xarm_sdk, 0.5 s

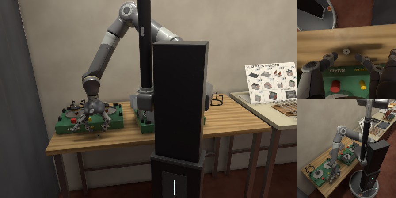R 2 495 59, 0 0 -100, -38 92 0, 51, tips 0 -39 176, 30 125 157, 0 36 178, -30 125 157. Base. Camera -921 -193 656, 87 35 -36, 36 -93 -3
arm.set_servo_cartesian([2.4, 494.9, 59.5, -179.9, -0.1, -157.5])
arm.set_gripper_position(286)
arm.move_thumb(0.0, -38.8, 175.9)
arm.move_index(30.3, 124.8, 157.0)
arm.move_middle(0.0, 35.7, 178.1)
arm.move_ring(-30.3, 124.8, 156.5)
base.move(0.0, 0.0, 0.0)

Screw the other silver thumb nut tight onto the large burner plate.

arm.set_servo_cartesian([2.7, 495.3, 42.7, -179.9, -0.1, -157.5])
arm.set_gripper_position(65)
arm.move_thumb(0.0, -24.7, 172.9)
arm.move_index(30.3, 123.3, 158.6)
arm.move_middle(0.0, 19.1, 174.5)
arm.move_ring(-30.3, 121.8, 159.5)
